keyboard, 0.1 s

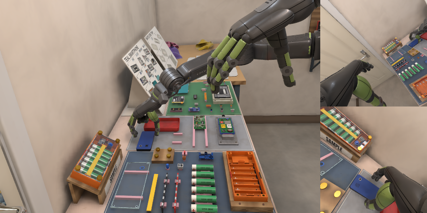R -89 487 836, 0 100 -1, -99 0 12, 62, tips 15 8 124, 24 85 125, 6 86 125, -10 40 67, -22 39 60. L 138 154 410, 0 100 0, 99 0 -12, 96, tips 15 12 123, 21 -106 124, 4 -106 125, -13 -107 122, -28 -104 102. Base. Camera 1368, -3 42 91, 100 7 0

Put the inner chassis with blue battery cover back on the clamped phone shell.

R> f1 x1
